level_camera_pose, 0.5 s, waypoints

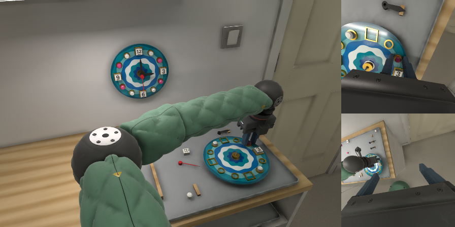R 539 232 586, -26 93 28, 94 17 30, 110. L 273 536 599, -4 99 12, 96 0 28, 25. Camera 583, -1 57 82, 100 2 0
R635558397474593528594517530110 L568634400496599512596500528025

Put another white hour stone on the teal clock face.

R635558396474593528594517530110 L567630409495599514596500528025
